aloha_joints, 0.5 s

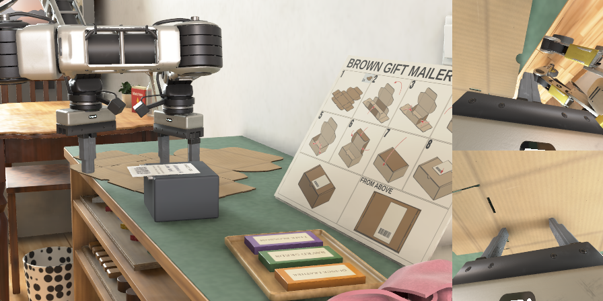R joints 92 37 -103 98 -90 78 -119, 453 -149 15, 0 0 -100, 0 100 0, 85. L joints 124 -12 -123 109 -62 47 8, 280 -70 29, 0 0 -100, -100 1 0, 0. Torso joints 322. Base. Camera -436 -1244 340, 67 71 -20, 73 -68 1
[2.163, -0.201, -2.138, 1.896, -1.079, 0.815, 0.146, 0.00, 1.611, 0.646, -1.799, 1.715, -1.570, 1.364, -2.076, 0.77, 0.322, 0.000, 0.000, 0.000]

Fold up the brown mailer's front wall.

[2.080, -0.187, -2.148, 1.861, -1.156, 0.843, 0.158, 0.00, 1.591, 0.641, -1.810, 1.705, -1.583, 1.343, -2.078, 0.77, 0.322, 0.000, 0.000, 0.000]
